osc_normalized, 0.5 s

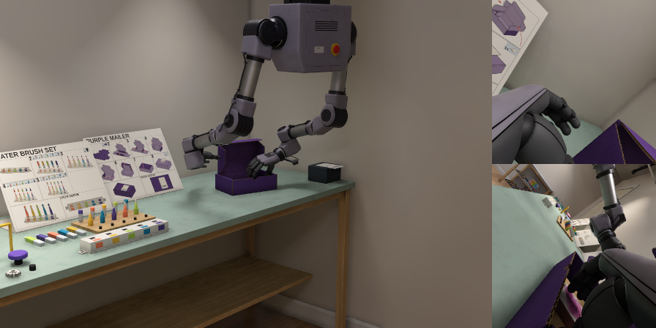R 333 -16 50, 29 38 -88, -6 92 38, 45, tips 15 17 124, 23 78 125, 5 77 125, -14 78 122, -35 79 110. L 444 148 156, 7 -98 -18, -100 -8 0, 48, tips 15 -15 124, 23 -78 125, 5 -78 125, -14 -79 121, -35 -78 109. Base. Camera -1883 1851 693, 76 -62 -19, -63 -78 0

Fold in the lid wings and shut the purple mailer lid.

[0.000, 0.000, 0.000, 0.000, 0.000, 0.000, -0.28, 0.000, 0.000, 0.000, 0.000, 0.000, 0.000, 0.000, 0.000, 0.000, 0.000, 0.000, 0.000, 0.000, 0.000, 0.000, 0.022, 0.129, 0.000, 0.029, 0.002, 0.044, 0.02, 0.000, 0.000, 0.000, 0.000, 0.000, 0.000, 0.000, 0.000, 0.000, 0.000, 0.000, 0.000, 0.000, 0.000, 0.000, 0.000, 0.000, 0.000]
